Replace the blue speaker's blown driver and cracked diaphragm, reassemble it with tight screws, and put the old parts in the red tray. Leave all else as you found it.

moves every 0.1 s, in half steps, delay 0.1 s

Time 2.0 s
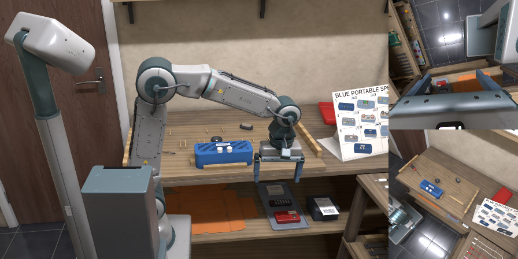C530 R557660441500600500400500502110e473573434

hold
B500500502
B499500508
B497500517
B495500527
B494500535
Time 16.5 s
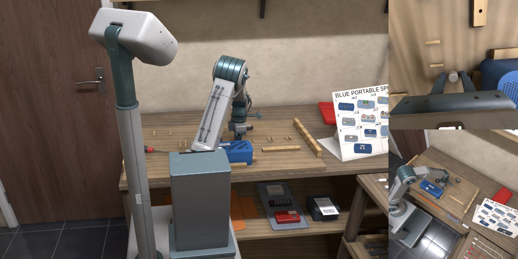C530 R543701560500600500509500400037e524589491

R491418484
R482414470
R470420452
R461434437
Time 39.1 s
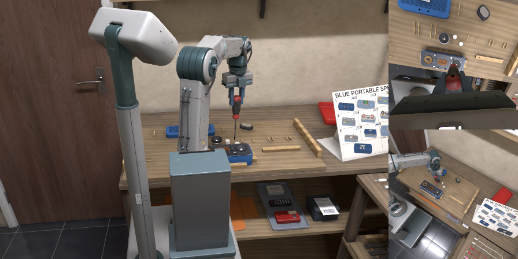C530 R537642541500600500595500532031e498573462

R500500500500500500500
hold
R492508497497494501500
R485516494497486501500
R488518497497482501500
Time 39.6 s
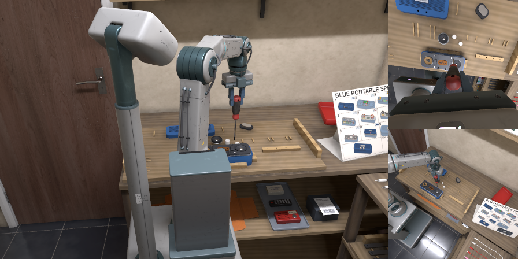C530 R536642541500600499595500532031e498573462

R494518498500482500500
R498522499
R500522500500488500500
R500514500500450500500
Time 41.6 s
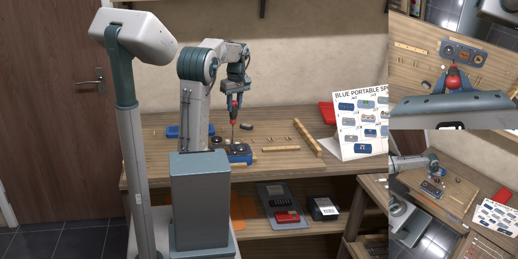C530 R535647540500600501423501437031e498573460

R502508501500380500500
R502508501500380500500
R501508503501380498500
R499508502501380498500
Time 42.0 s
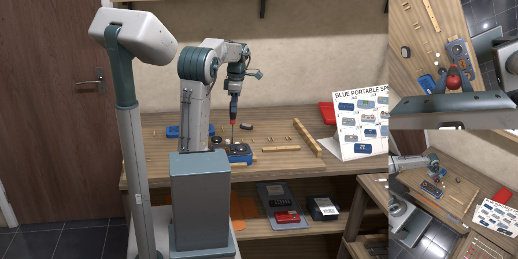C530 R535647540498600501491501400031e499573461

R499508502500388500500
R502508501500430500500
R500508500500474500500
hold
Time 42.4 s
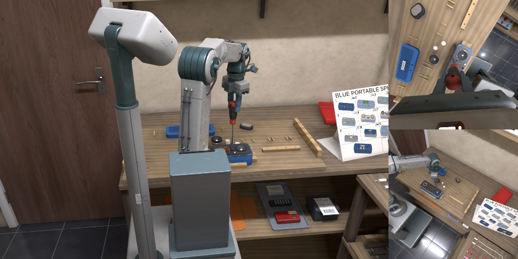C530 R535647540498600500560501420031e499573461

hold
R500498500
R500488500498508499500
R500486500500548500500
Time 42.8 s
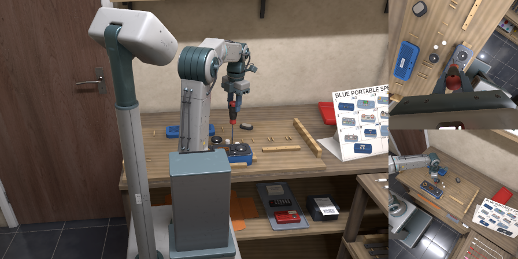C530 R535647540498600500562501421031e499573461

R501492498500592500500
R501498498500614500500
R500500500500616500500
R500500500500616500500
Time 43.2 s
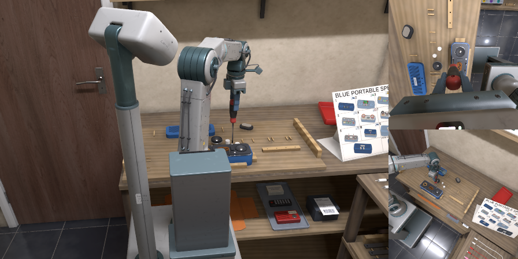C530 R535646540499600501509501400031e499573460

R501500498499618502500
R499500497499618502500
R498498499498616499500
R498498499498616499500
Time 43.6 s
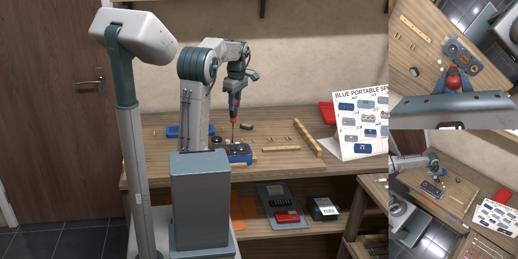C530 R535646540499600501429500429031e498573460

R500500500500618500500
R500500500500618500500
R498500499500618500500
R498500499500618500500
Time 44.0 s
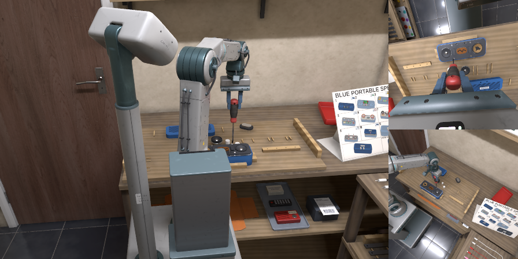C530 R535646540501600501402501520031e498573459

R500500500500618500500
R499500502500616500500
R499500502500616500500
R499498502500618500500
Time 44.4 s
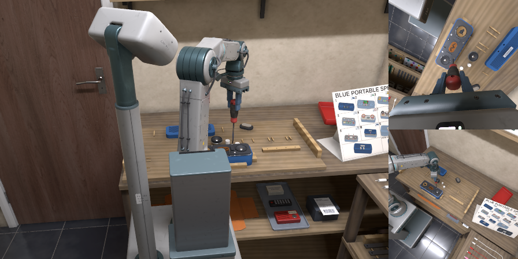C530 R534646540502600500453501588031e498573460

R500498500500618500500
R500500500500618500500
R499500502500618500500
R501500503500616500500
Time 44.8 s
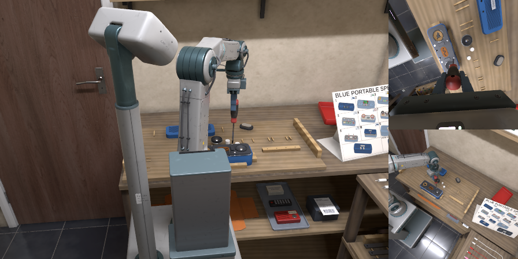C530 R534646540501600499539501592031e498573461

R502502501500608500500
R500510500500568500500
R500518500500518500500
R500514500500456500500
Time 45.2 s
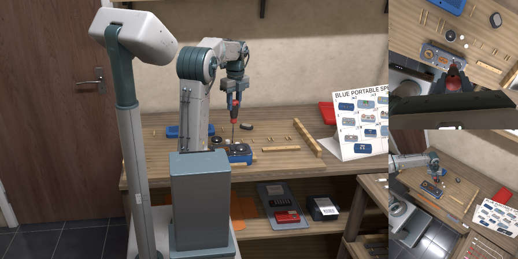C530 R534647540500600499586501552031e498573462

R499508497500408500500
R498508499500386500500
R500508500500380500500
R501508498500380500500
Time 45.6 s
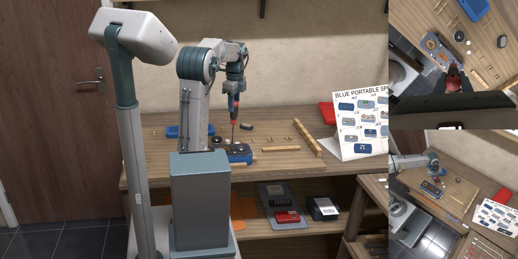C530 R534647540501600499536500593031e498573461

R501508498500380500500
R501508498498380499500
R501508498498380499500
R503508499498380499500
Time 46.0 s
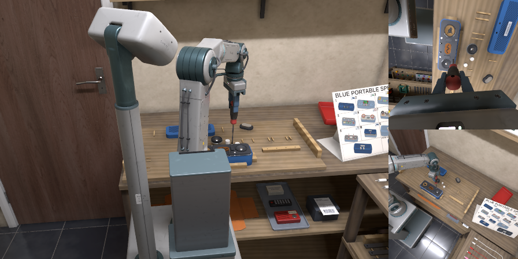C530 R534647540501600500450500587031e498573460

R503508499498380499500
R503508499498382499500
R503508499500382500500
R503508499500380500500
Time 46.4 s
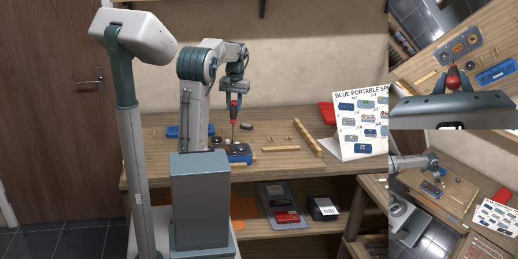C530 R534647540500600501401500517031e498573460

R502508501499380497500
R500508500499380497500
R502508501501380498500
R503508499500380500500
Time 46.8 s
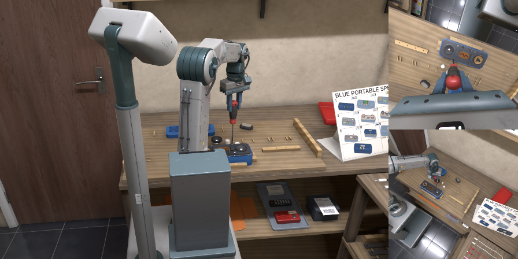C530 R535647540500600502425501434031e498573460

R502508501498382499500
R501508503499382497500
R502508501501380498500
R502508501500380500500
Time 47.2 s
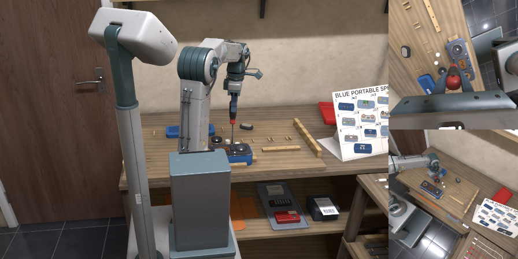C530 R535647540499600501502501400031e499573461

R502508501500388500500
R499508502501430498500
R500508500501474498500
hold
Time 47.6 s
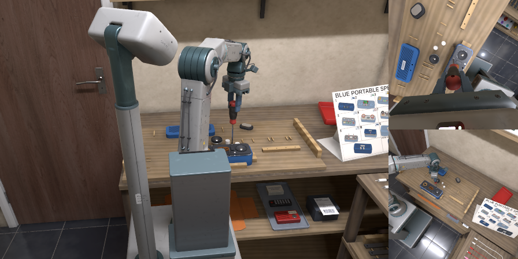C530 R535647540498600500560501420031e499573461

hold
R502496501
R500488500500506500500
R501488498500548500500
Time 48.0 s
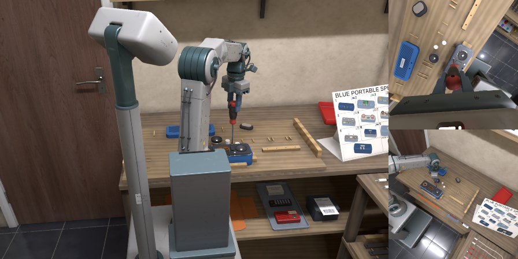C530 R535647540498600500562501421031e499573461

R501494498500592500500
R500498500500612500500
R500498500498616499500
R499498497498618499500
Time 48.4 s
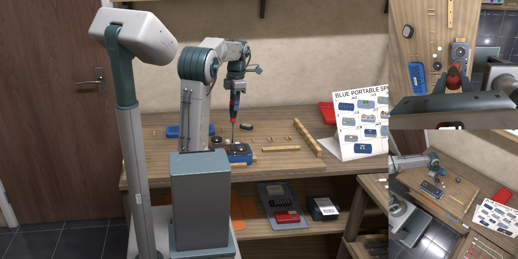C530 R535646540499600501499501400031e499573460

R501500498500618500500
R501500498500618500500
R498500499499616502500
R498500499500616500500
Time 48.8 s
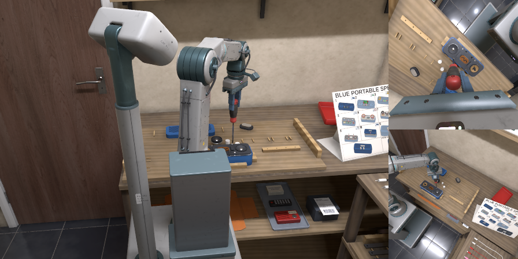C530 R535646540500600501422501438031e498573459

R498500499500618500500
R498498499500618500500
R500500500499618502500
R500500500499618502500
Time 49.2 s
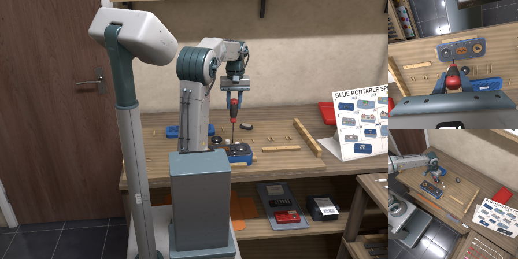C530 R535645539501600501400501510031e498573459

R499500502500618500500
R499500502498616499500
R499500502500616500500
R499500502500618500500
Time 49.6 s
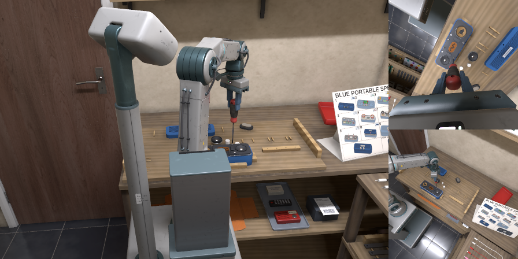C530 R534646540501600500444501583031e498573460

R498498499500618500500
R500498500500618500500
R502500501500618500500
R501500503500616500500
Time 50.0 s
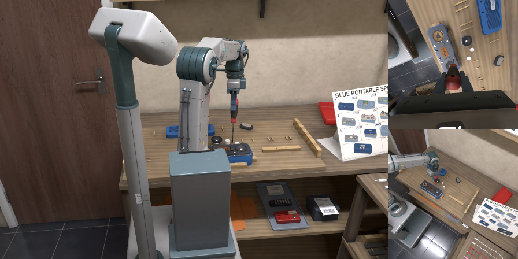C530 R534645540501600499529501596031e498573461

R501502503500608500500
R500510500500568500500
R500518500500518500500
R500514500500456500500
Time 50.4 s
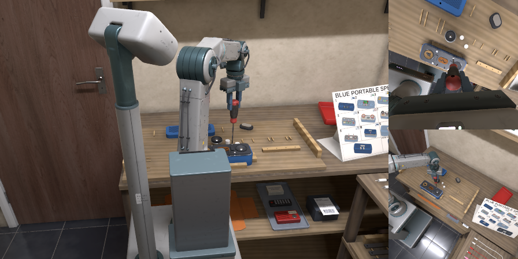C530 R534647540500600499586501552031e498573462

R498508499500406500500
R498508499500384500500
R499508497500382500500
R501508498500382500500
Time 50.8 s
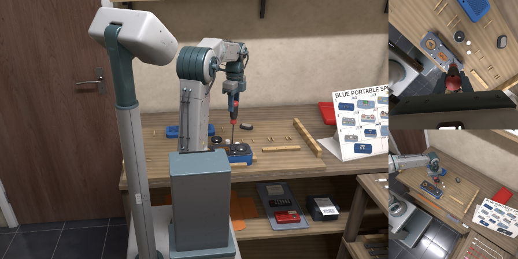C530 R534647540501600499535500594031e498573461

R501508498500380500500
R501508498498380499500
R501508498498380499500
R503508499498380499500
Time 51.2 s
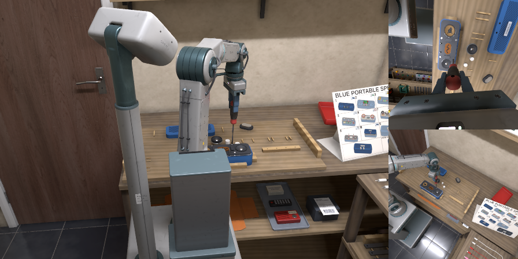C530 R534647540501600501450500587031e498573460

R503508499498380499500
R503508499498380499500
R503508499500382500500
R503508499500382500500
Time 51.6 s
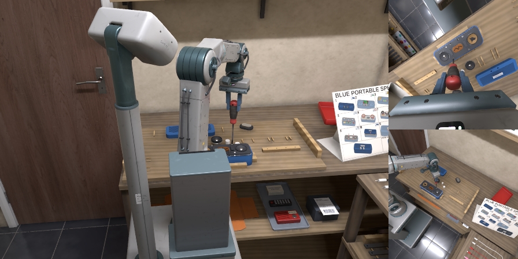C530 R534647540501600501401500516031e498573460

R502508501499380497500
R502508501499380497500
R502508501500380500500
R503508499500380500500
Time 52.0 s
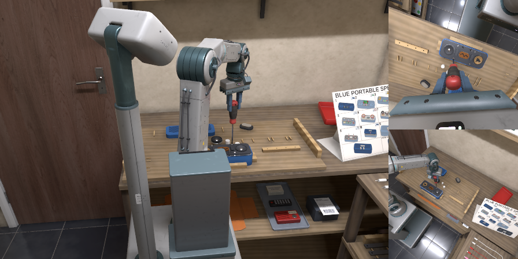C530 R535647540499600501424500435031e498573460

R502508501501380498500
R499508502499380497500
R501508503499380497500
R502508501500382500500
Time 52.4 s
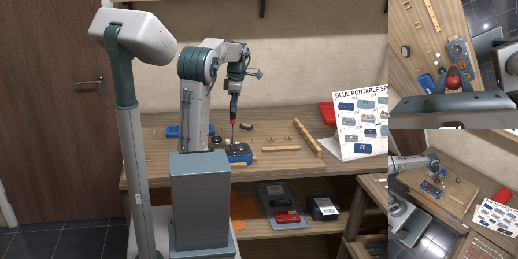C530 R535647540499600501492501400031e499573460

R502508501500390500500
R500508500501428498500
hold
hold
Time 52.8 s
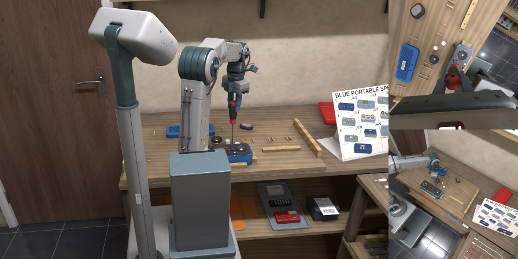C530 R535647540499600500562501421031e499573461

hold
R502496501
R502486501500506500500
R503484499500548500500
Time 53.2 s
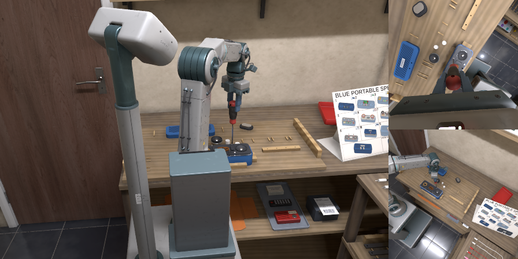C530 R535647540499600500562501421031e499573461

R501492498500592500500
R500498500500612500500
R498500499498616499500
R499500497498618499500
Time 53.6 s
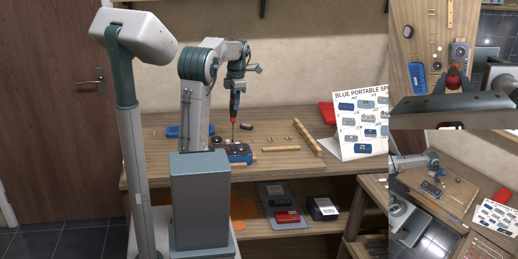C530 R535645540499600501510501400031e499573460

R501500498500618500500
R501500498500618500500
R498500499500618500500
R498500499500616500500
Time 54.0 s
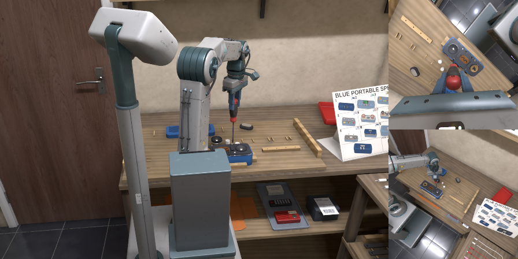C530 R535645540500600501422501438031e498573459

R498498499499616502500
R500498500499618502500
R500500500500618500500
R498500499500618500500
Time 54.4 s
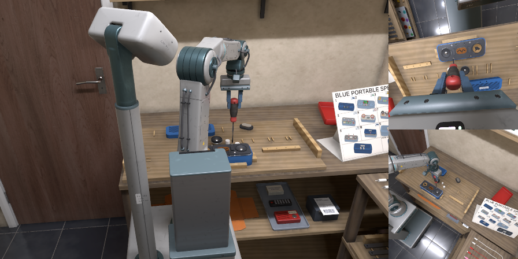C530 R535645540501600501402501521031e498573459

R498500499500618500500
R499500502500616500500
R499500502500616500500
R499498502500618500500
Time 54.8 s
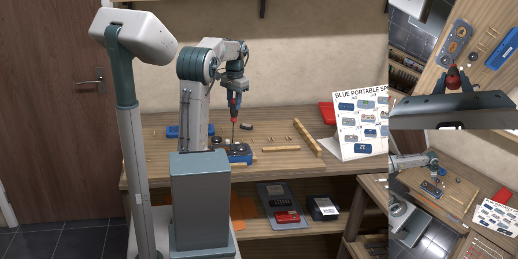C530 R534645540501600500444501583031e498573460

R500498500500618500500
R500500500500618500500
R499500502500618500500
R501500503500616500500
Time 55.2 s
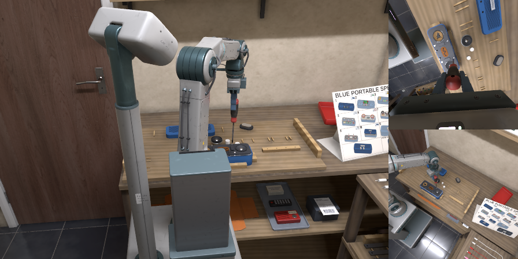C530 R534645540501600499539501592031e498573461

R502502501500608500500
R500510500500568500500
R500518500500518500500
R500514500500456500500
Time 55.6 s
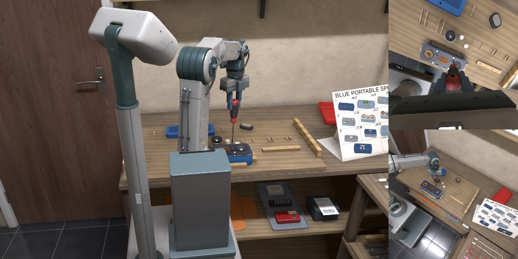C530 R534646540500600499585501552031e498573461

R500506500500408500500
R498506499500386500500
R499506497500380500500
R501506498500380500500
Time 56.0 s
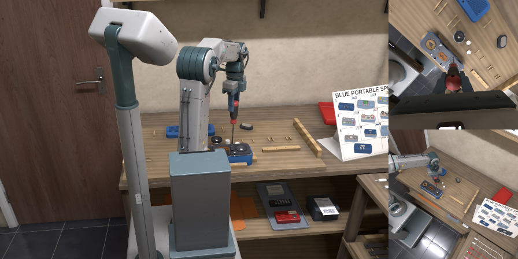C530 R534647540501600499536500593031e498573461

R501506498500380500500
R501506498498380499500
R501506498498382499500
R503506499498382499500
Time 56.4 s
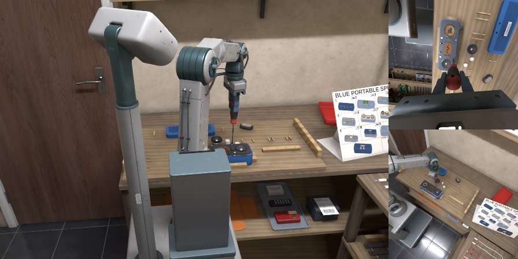C530 R534647540501600500460500592031e498573460

R503506499498380499500
R503506499498380499500
R503504499500380500500
R503506499500380500500
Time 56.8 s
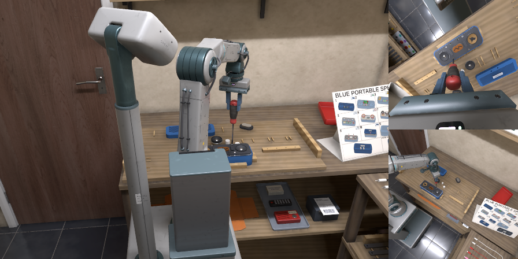C530 R534647540501600501404500527031e498573460

R501506498499382497500
R500504500499382497500
R502504501498380499500
R502506501500380500500
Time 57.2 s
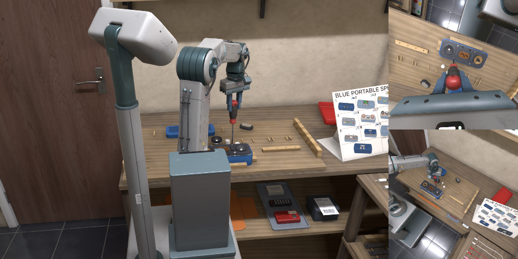C530 R534647540500600502418501443031e498573460

R502506501501380498500
R502504501501380498500
R502504501500382500500
R502504501500382500500
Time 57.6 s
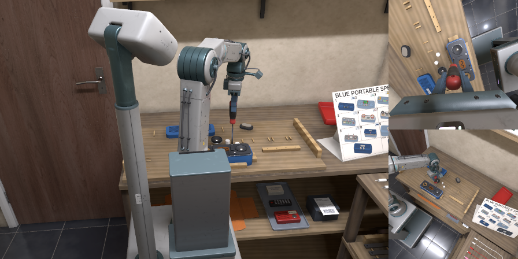C530 R535647540498600501503501400031e499573461

R500504500501388498500
R500506500501428498500
hold
hold
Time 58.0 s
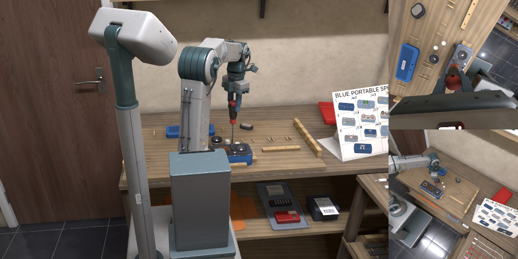C530 R535647540498600500562501421031e499573461

hold
R500494500
R500486500498506499500
R500486500498548499500
